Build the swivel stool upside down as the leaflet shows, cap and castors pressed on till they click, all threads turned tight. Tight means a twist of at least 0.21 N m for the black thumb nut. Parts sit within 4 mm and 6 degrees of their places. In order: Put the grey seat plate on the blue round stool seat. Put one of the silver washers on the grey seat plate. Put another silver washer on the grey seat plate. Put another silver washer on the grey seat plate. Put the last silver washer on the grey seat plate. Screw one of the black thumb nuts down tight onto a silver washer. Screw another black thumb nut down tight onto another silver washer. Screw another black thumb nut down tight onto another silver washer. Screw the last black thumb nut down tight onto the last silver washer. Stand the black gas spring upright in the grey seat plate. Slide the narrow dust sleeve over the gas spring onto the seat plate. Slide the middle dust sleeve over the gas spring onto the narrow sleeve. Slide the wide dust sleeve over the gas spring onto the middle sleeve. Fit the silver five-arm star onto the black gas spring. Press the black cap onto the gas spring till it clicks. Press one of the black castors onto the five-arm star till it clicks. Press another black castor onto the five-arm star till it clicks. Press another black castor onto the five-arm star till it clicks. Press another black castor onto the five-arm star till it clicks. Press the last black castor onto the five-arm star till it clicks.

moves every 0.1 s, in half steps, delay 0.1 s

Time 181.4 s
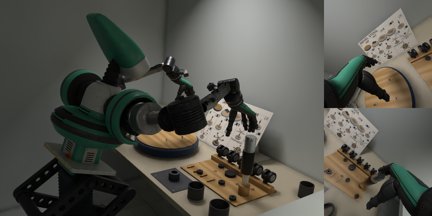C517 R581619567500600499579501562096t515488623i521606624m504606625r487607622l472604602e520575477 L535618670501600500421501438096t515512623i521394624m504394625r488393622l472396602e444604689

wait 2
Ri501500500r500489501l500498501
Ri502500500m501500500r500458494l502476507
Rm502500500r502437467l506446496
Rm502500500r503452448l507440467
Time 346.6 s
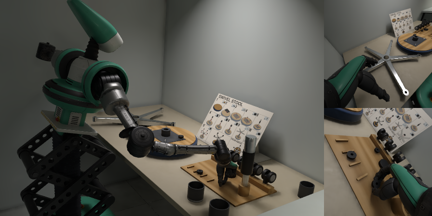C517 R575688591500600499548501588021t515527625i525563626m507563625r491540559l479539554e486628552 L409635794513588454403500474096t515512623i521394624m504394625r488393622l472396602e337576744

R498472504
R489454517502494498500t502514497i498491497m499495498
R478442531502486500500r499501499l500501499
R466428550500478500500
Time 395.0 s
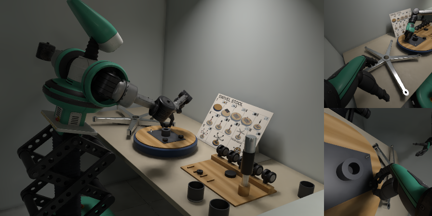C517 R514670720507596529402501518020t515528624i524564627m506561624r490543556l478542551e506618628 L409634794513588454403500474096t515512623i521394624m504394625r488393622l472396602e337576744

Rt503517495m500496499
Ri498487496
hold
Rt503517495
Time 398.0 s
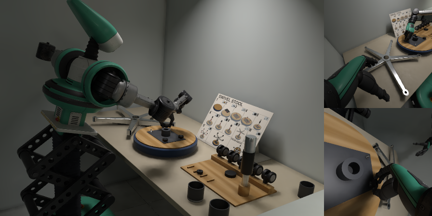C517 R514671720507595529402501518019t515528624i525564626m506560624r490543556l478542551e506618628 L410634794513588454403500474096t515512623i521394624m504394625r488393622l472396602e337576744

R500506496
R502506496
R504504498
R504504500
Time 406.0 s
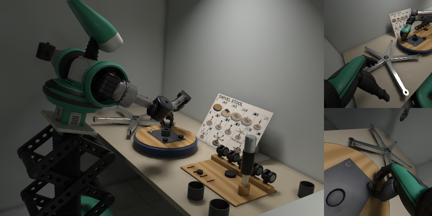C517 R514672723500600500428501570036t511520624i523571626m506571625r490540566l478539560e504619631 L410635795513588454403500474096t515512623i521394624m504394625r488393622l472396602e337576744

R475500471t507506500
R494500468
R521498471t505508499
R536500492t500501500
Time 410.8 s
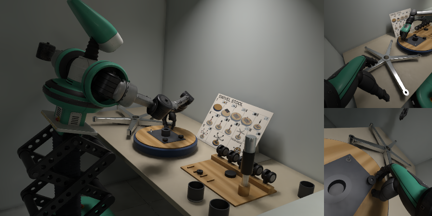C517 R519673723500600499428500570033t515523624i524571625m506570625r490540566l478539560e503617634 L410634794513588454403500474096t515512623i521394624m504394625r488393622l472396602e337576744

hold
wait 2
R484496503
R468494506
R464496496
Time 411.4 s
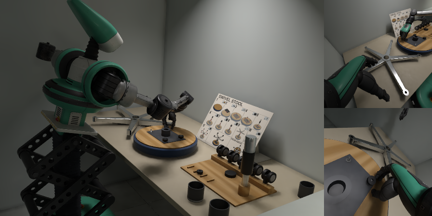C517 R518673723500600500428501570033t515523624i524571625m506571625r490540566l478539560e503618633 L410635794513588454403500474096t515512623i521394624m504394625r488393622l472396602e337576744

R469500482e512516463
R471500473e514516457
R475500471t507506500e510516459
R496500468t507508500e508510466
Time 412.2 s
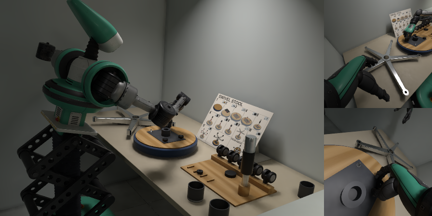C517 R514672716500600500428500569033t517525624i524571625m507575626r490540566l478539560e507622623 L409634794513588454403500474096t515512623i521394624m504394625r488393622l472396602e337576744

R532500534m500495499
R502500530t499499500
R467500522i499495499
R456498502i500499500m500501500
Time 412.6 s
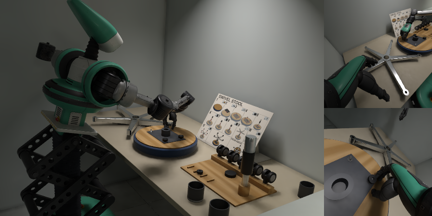C517 R519673722500600499428500570033t515523624i524572626m507570625r490540566l478539560e504617633 L410635795513588454403500474096t515512623i521394624m504394625r488393622l472396602e337576744

R465498484m500501500
R471500473t503502500
R475500473t506505500
R496498468t507508499
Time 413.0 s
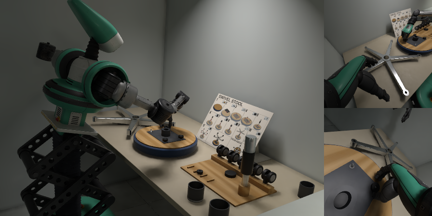C517 R512672720501600500428501570039t510517625i524571626m507571625r490540566l478539560e505621627 L410635794512588454403500474096t515512623i521394624m504394625r488393622l472396602e337576744

R522498469t505508499
R536500490t501502500
R537502518t498499500
R538500532m499496499
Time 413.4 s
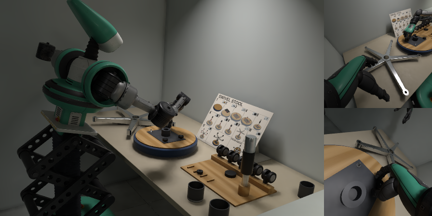C517 R514672716500600500428500569033t517525624i524571626m507575626r490540566l478539560e506622623 L409634794513588454403500474096t515512623i521394624m504394625r488393622l472396602e337576744

R532500534m499495499
R500500530
R467500520i499495499e496502502
R456498502502500500500i499499499m500501500e505514476
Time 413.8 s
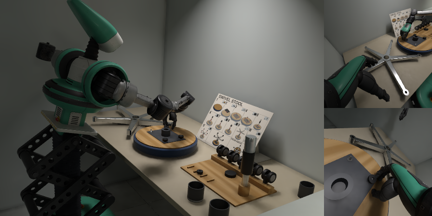C517 R519673722500600499428500570033t515523624i524571626m506570625r490540566l478539560e504618633 L410635795513588454403500474096t515512623i521394624m504394625r488393622l472396602e337576744

R465498484m500501500
R471500475i500501500
R475500473t506505500
R494500468t507508500
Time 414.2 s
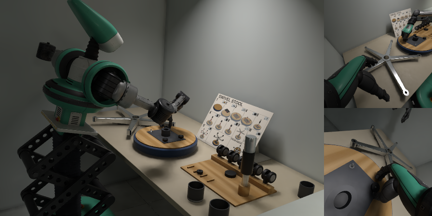C517 R512673720500600500428500570039t510517624i523570625m506571625r490540566l478539560e505621627 L410635794512588454403500474096t515512623i521394624m504394625r488393622l472396602e337576744

R520498469t505508499
R536500490t501502500
R537500518t499499500
R538500532m500496499
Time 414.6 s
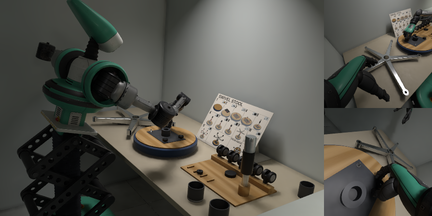C517 R514673716500600501428499570033t517525624i524571625m506574626r490540566l478539560e506622623 L409634794513588454403500474096t515512623i521394624m504394625r488393622l472396602e337576744

R532500534m500495499
R499500528t499499500i499495500m500498500
R465500520
R456498502i500499500m500501500
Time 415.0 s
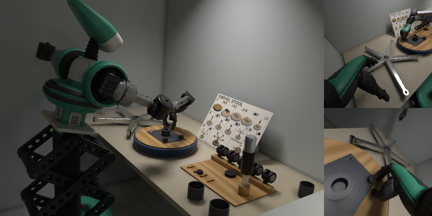C517 R520673722499600500428500570033t516523624i524572625m506570625r490540566l478539560e504617633 L409635795513588454403500474096t515512623i521394624m504394625r488393622l472396602e337576744

R467498484
R471500475
R475500473t506505500
R496500468t507508500e512506463
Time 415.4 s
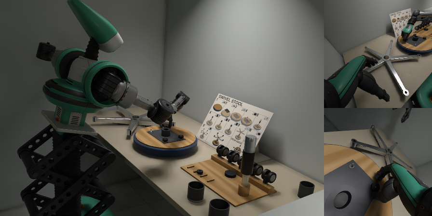C517 R512673720500600500428500570039t510517624i524570625m506571625r490540566l478539560e505621627 L410635794512588454403500474096t515512623i521394624m504394625r488393622l472396602e337576744

R520498469t505508499
R536500490t501502500
R535500518t499499500
R530500537t498498500
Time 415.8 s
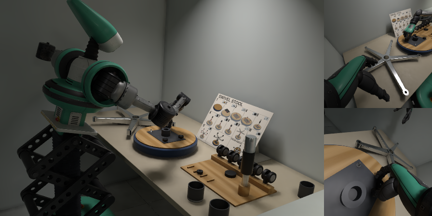C517 R514673716500600501428499570033t517525624i524570625m507574626r490540566l478539560e506622623 L409634794513588454403500474096t515512623i521394624m504394625r488393622l472396602e337576744

R522498541m500495499
R513500527m500498500
R503500512
Rm500501500
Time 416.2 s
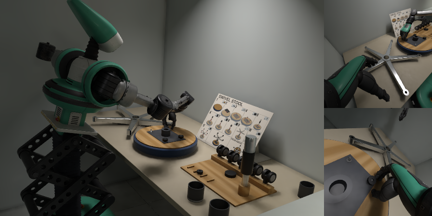C517 R519673723499600500428500570033t515523624i524571625m506570625r490540566l478539560e504617633 L410635795513588454403500474096t515512623i521394624m504394625r488393622l472396602e337576744

hold
hold
hold
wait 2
R484498501
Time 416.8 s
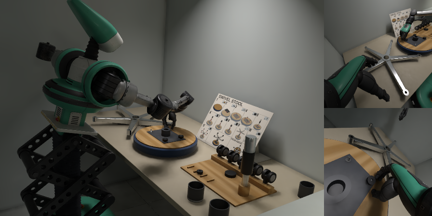C517 R519673723500600500428500570033t515523624i524571625m506571625r490540566l478539560e503617634 L410635794513588454403500474096t515512623i521394624m504394625r488393622l472396602e337576744

R468496504
R466498494
R471498481
R471500473t504503500
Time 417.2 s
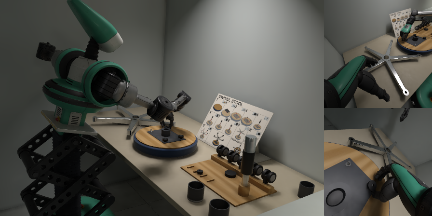C517 R515672723500600500428500570035t514521624i524570625m506571625r490540566l478539560e504619631 L410635794513588454403500474096t515512623i521394624m504394625r488393622l472396602e337576744

R473500471t506506500
R496500468t507508500
R522500469t504508500
R538500490t500501500
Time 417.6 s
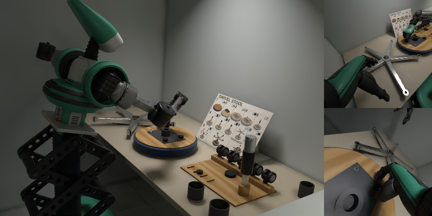C517 R511673717500600500428500570034t516522624i524570625m506571625r490540566l478539560e506623623 L409634794513588454403500474096t515512623i521394624m504394625r488393622l472396602e337576744

R537500518
R540500534t498498500m499495500
R532500534m499494499
R501500528m500498500
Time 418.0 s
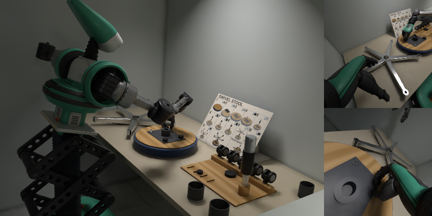C517 R517673719499600500428499569035t516524624i525574626m506572625r490540566l478539560e505620628 L409634794513588454403500474096t515512623i521394624m504394625r488393622l472396602e337576744

R467500520i499495499e498500504
R456500502i500499500m500501500
R467498486
R471500475t503502500
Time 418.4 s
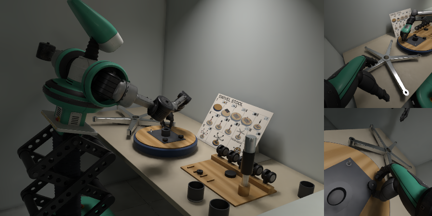C517 R514673723500600500428500570035t512521624i524570625m506570625r490540566l478539560e504619631 L410635794513588454403500474096t515512623i521394624m504394625r488393622l472396602e337576744

R475500473t506505500
R496500468t507508499
R522498469t504508499
R536500490t500502500
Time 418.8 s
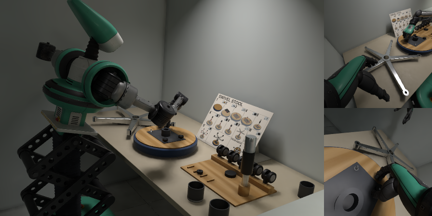C517 R511673717500600500428500570034t516522624i524570625m506571625r490540566l478539560e506622623 L410635794513588454403500474096t515512623i521394624m504394625r488393622l472396602e337576744

R537500518t499499500
R538500532t498498500m500495499
R532498534
R502500530
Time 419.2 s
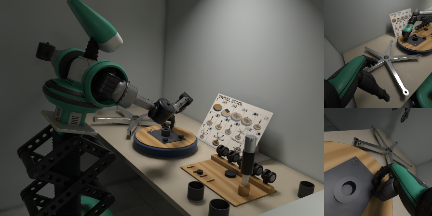C517 R517673719499600500428499569035t516524624i525575626m506572625r490540566l478539560e505619628 L409635794513588454403500474096t515512623i521394624m504394625r488393622l472396602e337576744

R467500522i498495499m500500501
R456500502m500501500
R465498484i500501500
R471500473t503502500i501501500
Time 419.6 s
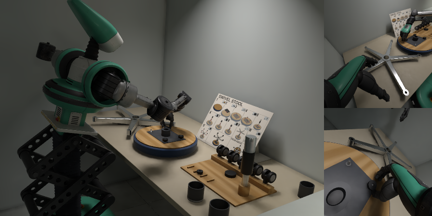C517 R514673723500600500428500570034t512521624i523570625m507571626r490540566l478539560e504619631 L410635794513588454403500474096t515512623i521394624m504394625r488393622l472396602e337576744

R475500471t507505500
R496498468t507507500
R522498469t505507500
R536500490t500501500
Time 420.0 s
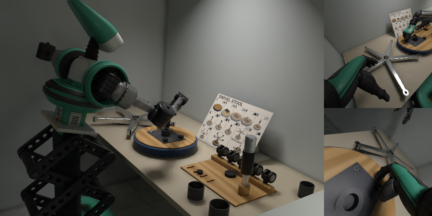C517 R511673717500600500428500570034t516522624i524571625m507571625r490540566l478539560e506623623 L410634794513588454403500474096t515512623i521394624m504394625r488393622l472396602e337576744

R537502518t498499500
R540500534m499495499
R532500534m499494499
R500500530i498495500
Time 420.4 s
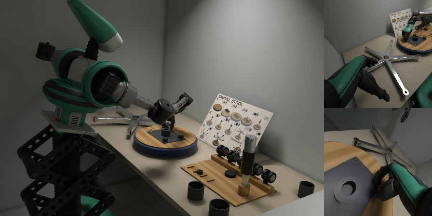C517 R518673719499600500428499569036t515523624i525575626m507572625r490540566l478539560e505620628 L409635794513588454403500474096t515512623i521394624m504394625r488393622l472396602e337576744

R467500520i498494500m500500501e498502504
R456498502i500499500m500501500e507512478
R465498484m500501500
R471500475
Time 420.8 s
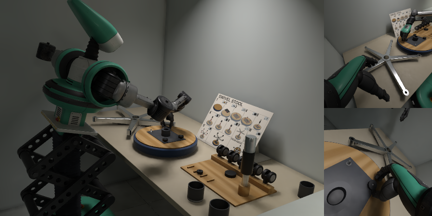C517 R514673723500600500428500570034t512521624i523570626m506570625r490540566l478539560e504619631 L410635794513588454403500474096t515512623i521394624m504394625r488393622l472396602e337576744

R475500473t506505500
R496500468t506508500
R522498469t505508499
R536500490t501502500
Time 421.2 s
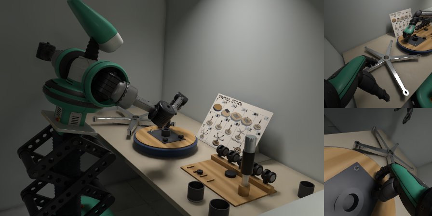C517 R511673717500600500428500570034t515522625i524571625m506571625r490540566l478539560e506622623 L409634794513588454403500474096t515512623i521394624m504394625r488393622l472396602e337576744

R535500518t499499500
R530500537t498498500m500496499
R522500543m500495499
R514500529
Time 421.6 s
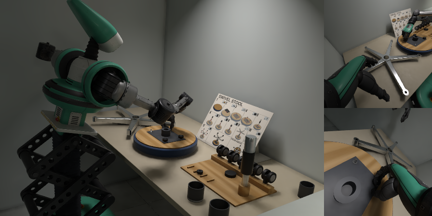C517 R517673719499600500428499569035t516523624i525574626m506572625r490540566l478539560e505619628 L409635794513588454403500474096t515512623i521394624m504394625r488393622l472396602e337576744

hold
Rm500501500
Rm500501500
hold
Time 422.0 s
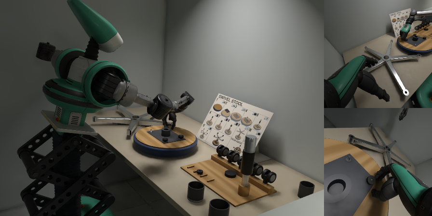C517 R519673723500600500428500570033t515523624i524571625m506570625r490540566l478539560e504617634 L410635795513588454403500474096t515512623i521394624m504394625r488393622l472396602e337576744

hold
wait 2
R482498503
R466498506
R464498496
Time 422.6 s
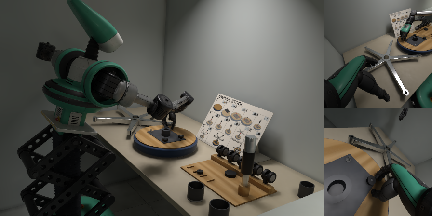C517 R518673723500600500428500570033t515523624i524571625m506571625r490540566l478539560e504617633 L410635794513588454403500474096t515512623i521394624m504394625r488393622l472396602e337576744

R471498481
R471500473
R473500471t507506500
R494500468t507509500
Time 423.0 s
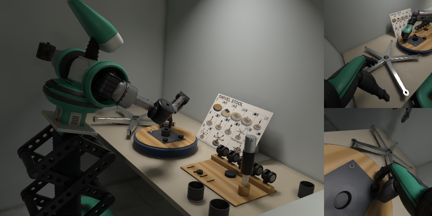C517 R512673720500600500428500570040t510516624i524571625m506571625r490540566l478539560e505621627 L410635794512588454403500474096t515512623i521394624m504394625r488393622l472396602e337576744

R522498469t505509499
R538500490t500502500
R539500518t499499500
R538500532t498498500m499496499
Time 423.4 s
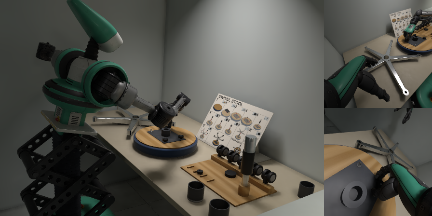C517 R514673716500600501428499570033t517525624i524571625m507574626r490540566l478539560e506622622 L409634794513588454403500474096t515512623i521394624m504394625r488393622l472396602e337576744

R532500534t499498500m499495499
R502500530m500498500
R467500522i499495499e496500504
R456500502i499499500
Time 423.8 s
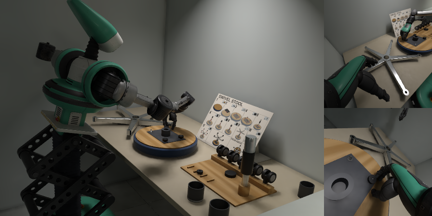C517 R519673722499600500428500570034t515523624i524573626m506571625r490540566l478539560e504618633 L409635795513588454403500474096t515512623i521394624m504394625r488393622l472396602e337576744

R465498484m500501500
R471500475
R475500473t506506500
R494500468t506508500
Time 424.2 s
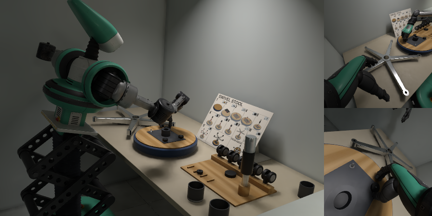C517 R512673720500600500428500570039t511517625i523571626m506571625r490540566l478539560e505621627 L410635794512588454403500474096t515512623i521394624m504394625r488393622l472396602e337576744

R520498467t504509499
R535500488t501502500
R537500518t499499500
R538500534m500496499
